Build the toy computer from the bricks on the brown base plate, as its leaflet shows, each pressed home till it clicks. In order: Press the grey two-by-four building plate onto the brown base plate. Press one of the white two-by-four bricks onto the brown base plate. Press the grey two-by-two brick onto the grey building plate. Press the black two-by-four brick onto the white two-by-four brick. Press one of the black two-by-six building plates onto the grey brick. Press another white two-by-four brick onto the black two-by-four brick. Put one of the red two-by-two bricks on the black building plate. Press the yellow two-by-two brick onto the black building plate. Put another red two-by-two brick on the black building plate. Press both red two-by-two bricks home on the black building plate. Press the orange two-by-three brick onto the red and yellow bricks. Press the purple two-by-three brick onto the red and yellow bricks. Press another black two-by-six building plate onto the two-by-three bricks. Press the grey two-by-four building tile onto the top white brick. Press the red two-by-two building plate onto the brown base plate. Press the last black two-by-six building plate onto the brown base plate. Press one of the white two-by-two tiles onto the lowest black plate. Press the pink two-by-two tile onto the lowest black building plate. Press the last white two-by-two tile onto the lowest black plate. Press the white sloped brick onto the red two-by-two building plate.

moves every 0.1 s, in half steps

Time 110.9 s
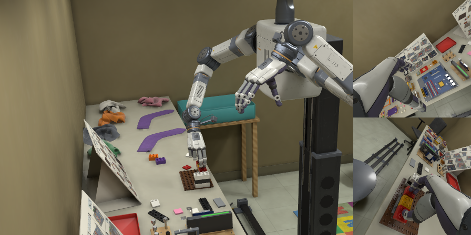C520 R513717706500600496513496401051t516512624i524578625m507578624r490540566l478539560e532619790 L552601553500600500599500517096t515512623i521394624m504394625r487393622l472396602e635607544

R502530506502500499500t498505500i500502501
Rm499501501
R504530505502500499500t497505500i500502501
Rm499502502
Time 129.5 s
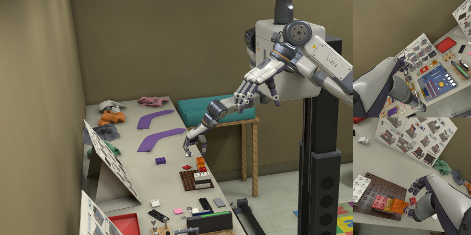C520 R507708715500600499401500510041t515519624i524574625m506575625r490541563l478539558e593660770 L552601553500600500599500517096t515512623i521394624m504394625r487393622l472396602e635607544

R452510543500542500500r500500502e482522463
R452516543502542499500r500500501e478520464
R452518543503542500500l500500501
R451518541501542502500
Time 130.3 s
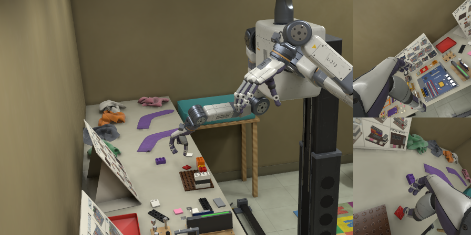C520 R489714732500600499422501563041t515519625i524574625m507575625r490540566l478539560e583668755 L552601553500600500599500517096t515512623i521394624m504394625r487393622l472396602e635607544

R451518541500542500500
R451518541503542500500
R454518541503542500500e442502468
R452518543501542502500e439498471
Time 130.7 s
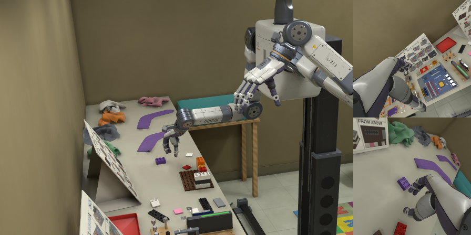C520 R479718740500600500443500582041t515519625i524574625m507575626r490540566l478539560e573669747 L552601553500600500599500517096t515512623i521394624m504394625r487393622l472396602e635607544

R454516541500542500500e433492486
R453518540500540500500e428486495
R454518541500538500500e430484494
R465518532500530500500e444488487
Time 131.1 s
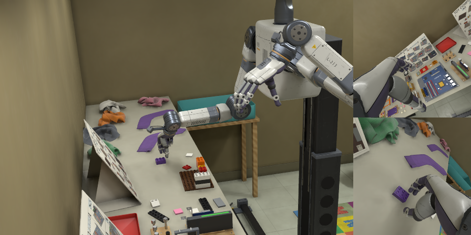C520 R470721748500600500467500595041t515519625i524574625m507575626r490540566l478539560e560667745 L552601553500600500599500517096t515512623i521394624m504394625r487393622l472396602e635607544

R477518522500524500500
R489512509
hold
hold
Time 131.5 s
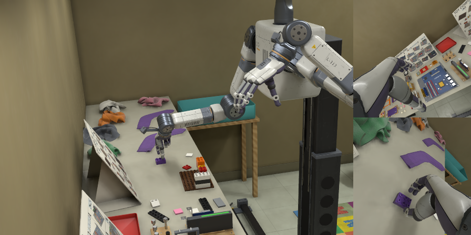C520 R467724751500600500478500597041t515519625i524574625m507575625r490540566l478539560e554666742 L552601553500600500599500517096t515512623i521394624m504394625r487393622l472396602e635607544

hold
R500510500
R500520500
R502526499
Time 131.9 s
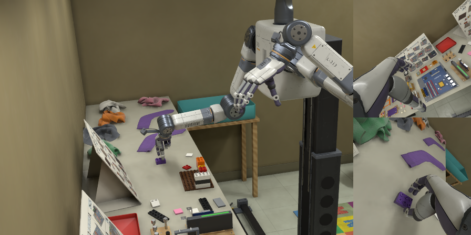C520 R467726751500600500478500597041t515519625i524574625m507575626r490540566l478539560e554666742 L552601553500600500599500517096t515512623i521394624m504394625r487393622l472396602e635607544

R502526499
R500522500
R500516500e494496508
R500510500e495496509
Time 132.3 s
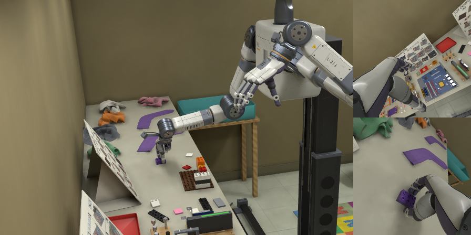C520 R467730751500600500478500597041t515519625i524574625m507575625r490540566l478539560e554666742 L552601553500600500599500517096t515512623i521394624m504394625r487393622l472396602e635607544

Re496498508
hold
hold
hold
Rt500512500i500490501m500488500
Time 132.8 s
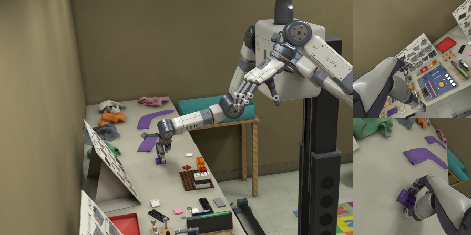C520 R467730751500600500478500597041t515519625i524574625m507575625r490540566l478539560e553665743 L552601553500600500599500517096t515512623i521394624m504394625r487393622l472396602e635607544

hold
Rt500505499i500495500m500499499
Rt501510497i499498498m499496497r500500499l500500499
Rt502523493i498492497m499491496r500500497l501500497
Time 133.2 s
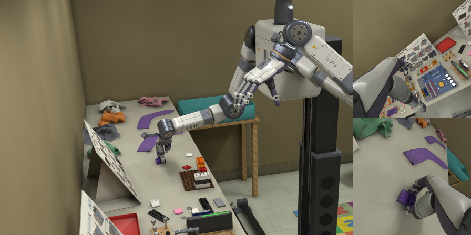C520 R467730751500600500478500597028t515525624i524569626m507569625r490540566l478539560e553665743 L552601553500600500599500517096t515512623i521394624m504394625r487393622l472396602e635607544

Rt504532488i498486495m499484494
R502492499502498499500t504531488i498484495r500500497l501501497
R503480497500492500500t503531487i498483495m499483493r500500497l501500498
R515470487501482502500l500500498
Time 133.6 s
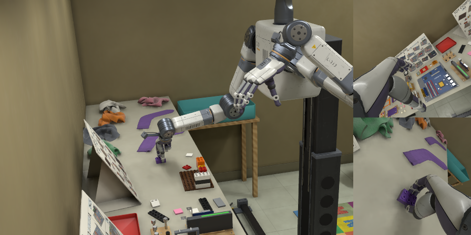C520 R467729750500600500476500597025t515528624i523569625m506568625r490540562l479540556e554665743 L552601553500600500599500517096t515512623i521394624m504394625r487393622l472396602e635607544

R532468470500470500500r500500497l500500498
R547466453500462500500
R553464442500458500500t503531488r500501497l500501498
R556466440500458500500
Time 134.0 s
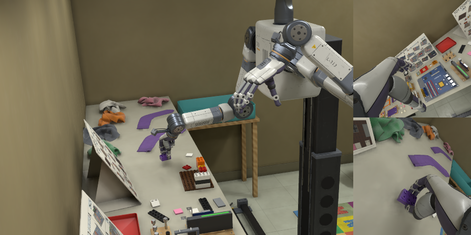C520 R475722743500600500454500589025t515528624i523569625m506568625r490540559l479540553e566668748 L552601553500600500599500517096t515512623i521394624m504394625r487393622l472396602e635607544

R555466441500458500500
R556466442499458498500r500501498l500501498e552496537
R555466444499458498500
R555466444500458500500
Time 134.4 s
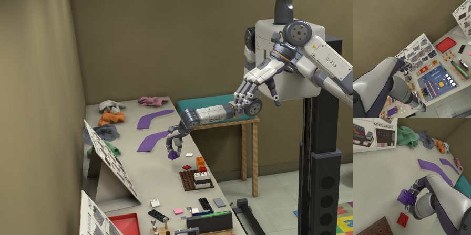C520 R486715731500600500431500572025t515528624i523569625m506568625r490542556l478541551e576667755 L552601553500600500599500517096t515512623i521394624m504394625r487393622l472396602e635607544

R555466441500458500500t502531488r499502499
R555466441500458500500
R555466441499458498500
R556466442499458498500e521486534
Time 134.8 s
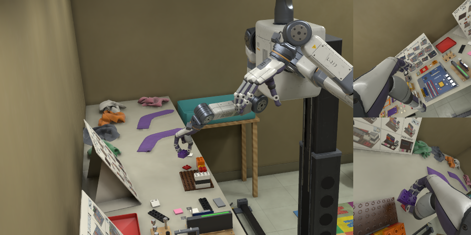C520 R497708720500600501413500550025t514528624i523568625m506568625r490543556l478542551e583666760 L552601553500600500599500517096t515512623i521394624m504394625r487393622l472396602e635607544

R556466442499458498500
R556466442500458500500
R553466442500458500500
R550482445500458500500
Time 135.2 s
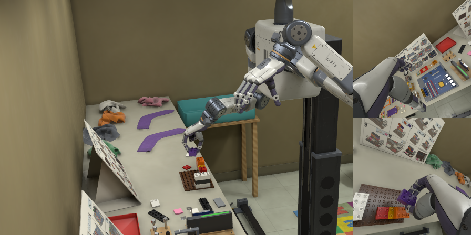C520 R508701709500600501403500523025t514528624i523568625m506568625r490543556l478542551e586663765 L552601553500600500599500517096t515512623i521394624m504394625r487393622l472396602e635607544

R544512453499458498500
R533544467499458498500
R517560483497460500500
R505558496497470500500
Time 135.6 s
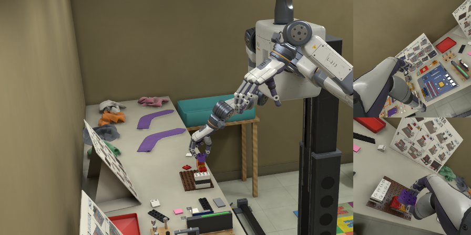C520 R514707701500600500400500495025t514528624i523568625m506568625r490543556l478542551e587661771 L552601553500600500599500517096t515512623i521394624m504394625r487393622l472396602e635607544

R501544502500482500500e488488523
R498524501500492500500
hold
R499502498
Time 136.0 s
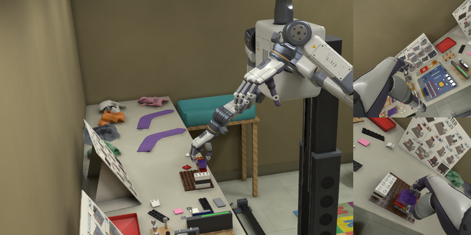C520 R514713701500600500401500487025t514528624i523568625m506568625r490543556l478542551e586659774 L552601553500600500599500517096t515512623i521394624m504394625r487393622l472396602e635607544

hold
hold
R501504502
R503508503500498500500
R503508503
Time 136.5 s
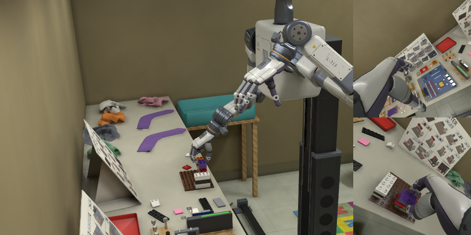C520 R514714702500600500401500487025t514528624i523568625m506568625r490543556l478542551e586659774 L552601553500600500599500517096t515512623i521394624m504394625r487393622l472396602e635607544

R501506504
R500506503
R500506503
R500504500
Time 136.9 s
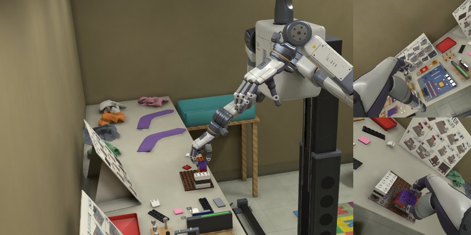C520 R514715702500600500401500486025t514528624i523568625m506568625r490543556l478542551e586659775 L552601553500600500599500517096t515512623i521394624m504394625r487393622l472396602e635607544

hold
hold
R501506502
R501512502
R503516503
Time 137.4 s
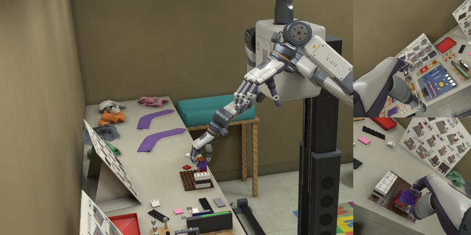C520 R514715702500600500401500486025t514528624i523568625m506568625r490543556l478542551e586659775 L552601553500600500599500517096t515512623i521394624m504394625r487393622l472396602e635607544

R503520503
R504522505
R504522505
R504520505
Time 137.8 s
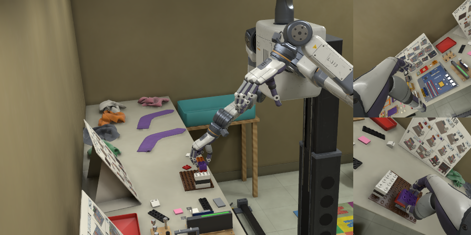C520 R514716702499600499401499486025t514528624i523568625m506568625r490543556l478542551e587658775 L552601553500600500599500517096t515512623i521394624m504394625r487393622l472396602e635607544

R504522505t505532487m500484494
R504524505
R505524506
hold
R505526506
hold
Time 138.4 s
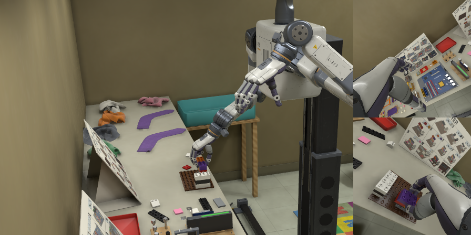C520 R515717702499600499401498486025t514528624i523568625m506568624r490543556l478542551e587658775 L552601553500600500599500517096t515512623i521394624m504394625r487393622l472396602e635607544

hold
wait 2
R503512503t502517495i499492498m500491497
R500502500t500501500i500499500m500499500
R500502500t500498500i500502500m500502500
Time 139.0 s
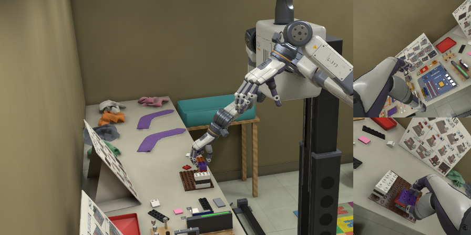C520 R514716702500600500401499486027t514527624i523569625m507569625r490543556l478542551e587659775 L552601553500600500599500517096t515512623i521394624m504394625r487393622l472396602e635607544

R500500500t500496500i500504500m500504500
R502490499t500493500i500507500m500507500r500499502l500499501
R499476496500498500500t500492500i500506500r501496503l501497503
R490462485500490500500t501495500i500501500m500502500r500499505l501498505
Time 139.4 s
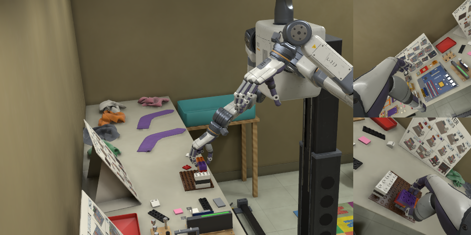C520 R515714702500600500401500486040t514520624i523576625m507575625r490542557l478540552e586659775 L552601553500600500599500517096t515512623i521394624m504394625r487393622l472396602e635607544

R481458474500480500500i500499500r500499504
R470468458500474500500r500501505l500500502
R466486447500474500500r500499505l500500502
R462500443500478500500
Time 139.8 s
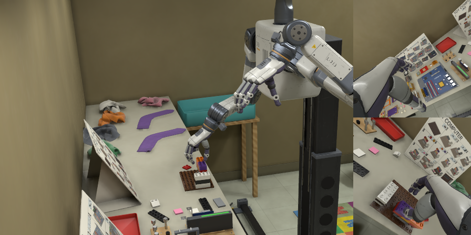C520 R510708695500600500404500471042t515518624i523575625m507575625r490541564l478539556e578660773 L552601553500600500599500517096t515512623i521394624m504394625r487393622l472396602e635607544

R465504446500484500500r500500502l501500502
R478502464498490501500r500500501
Rl500500502
Rl500500502
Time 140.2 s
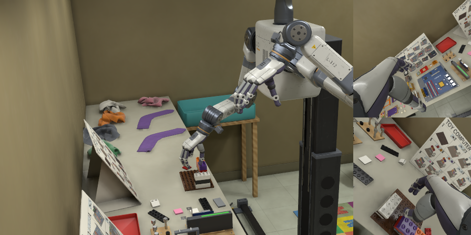C520 R505709687500600500407500464042t515518624i523575625m507575625r490540566l479539558e572662768 L551601553500600500599500517096t515512623i521394624m504394625r487393622l472396602e635607544

hold
R500500500
Rt500500501i500502501m500499500
Rt500493502i499509502m499490496
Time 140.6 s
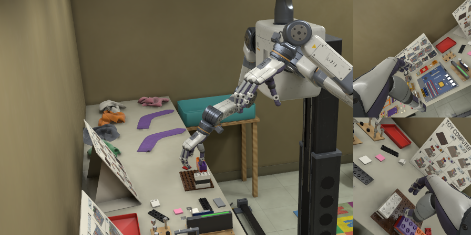C520 R505709688500600500407499464042t515518624i523575625m507575625r490540566l479539560e572662768 L552601553500600500599500517096t515512623i521394624m504394625r487393622l472396602e635607544

Rt500483502i496518502m498476480
Rt500475499i493525498m499471460
Rt500477497i494520497m501480460
Ri496512497m501493476
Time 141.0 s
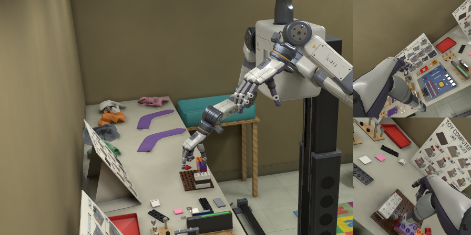C520 R505709688500600500407499464063t515494625i517601625m505544587r490540566l479539560e572662768 L552601553500600500599500517096t515512623i521394624m504394625r487393622l472396602e635607544

Rm501498491
Rm500500495
Rm500501495
R495502494t500516501i499489501m500501497
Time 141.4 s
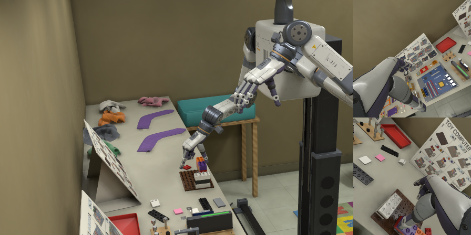C520 R505709687500600500407499464072t515488623i516605624m506543575r490540566l479539560e572662768 L552601553500600500599500517096t515512623i521394624m504394625r487393622l472396602e635607544

R486506480500496500500t500517500
R472512458500492500500t500514498i500487500
R460516440500488500500t500509492i500487490
R453520425502488499500t501511484i501486484e442512437
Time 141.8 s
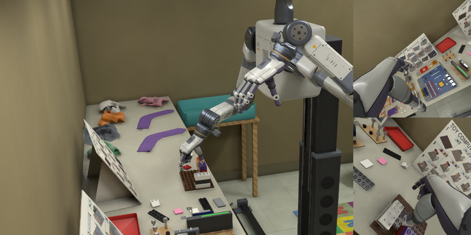C520 R501711681500600500409500459044t515507621i515587623m506544575r490540566l479539560e567664762 L552601553500600500599500517096t515512623i521394624m504394625r487393622l472396602e635607544

R447520419500488500500t501509486i501489485
R446520417500488500500t500507493i500497496
R446520417500486500500t499505498i500496499m500500498r500500499l500500499
R446520417500486500500t500503498i500497498m500500499r500500501l501500500
